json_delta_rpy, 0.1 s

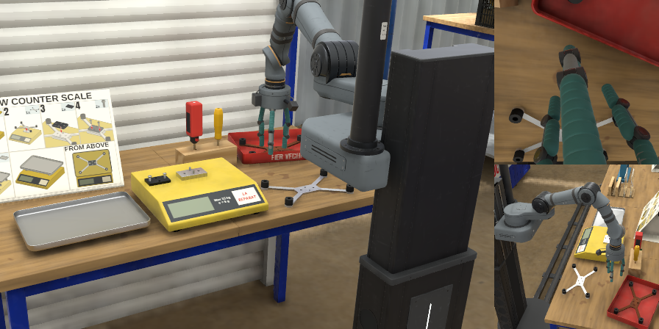R 621 -47 83, 2 -2 -100, 79 -62 2, 70. Base. Camera -965 957 768, 80 -46 -37, -49 -87 3

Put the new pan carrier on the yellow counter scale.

{"arm": {"position": {"x": -22.2, "y": -2.9, "z": -1.2}, "rotation": {"roll": 0.1, "pitch": 0.2, "yaw": 0.7}}}
